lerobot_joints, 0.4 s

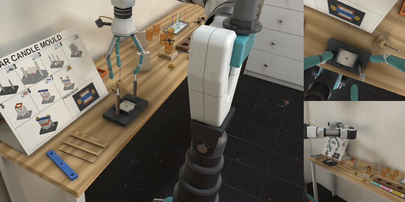R joints 89 45 -79 120 -88 99 -7, 390 -108 166, -1 1 -100, -15 -99 0, 84, tips 0 -58 200, 38 22 199, -38 22 200. Torso joints 330. Base. Camera -131 678 718, 36 -72 -59, -87 -49 6
{"j1.pos": 88.7, "j2.pos": 45.4, "j3.pos": -78.5, "j4.pos": 120.1, "j5.pos": -88.1, "j6.pos": 98.7, "j7.pos": -7.1, "grip.pos": 48, "thumb_x.pos": 0.0, "thumb_y.pos": -57.8, "thumb_z.pos": 199.8, "index_x.pos": 37.9, "index_y.pos": 21.7, "index_z.pos": 199.2, "middle_x.pos": -38.5, "middle_y.pos": 22.4, "middle_z.pos": 199.7, "t1.pos": 329.8, "forward.pos": 0.0, "left.pos": 0.0, "turn_left.pos": 0.0}

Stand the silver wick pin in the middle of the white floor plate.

{"j1.pos": 89.2, "j2.pos": 53.7, "j3.pos": -78.9, "j4.pos": 110.9, "j5.pos": -89.5, "j6.pos": 98.2, "j7.pos": -4.5, "grip.pos": 31, "thumb_x.pos": 0.0, "thumb_y.pos": -37.4, "thumb_z.pos": 197.8, "index_x.pos": 18.9, "index_y.pos": 10.7, "index_z.pos": 196.2, "middle_x.pos": -19.4, "middle_y.pos": 11.4, "middle_z.pos": 195.7, "t1.pos": 328.8, "forward.pos": 0.0, "left.pos": 0.0, "turn_left.pos": 0.0}
